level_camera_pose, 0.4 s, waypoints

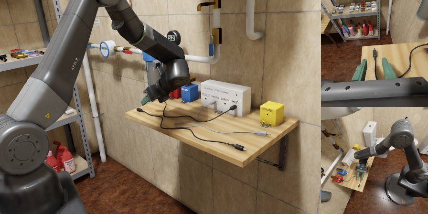R -83 380 1048, -54 60 59, 74 0 68, 36. Base. Camera 445, -3 37 93, 100 8 0
R479595512446560559574500568036 B500500500

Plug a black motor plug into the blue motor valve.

R470606523448560560575499566036
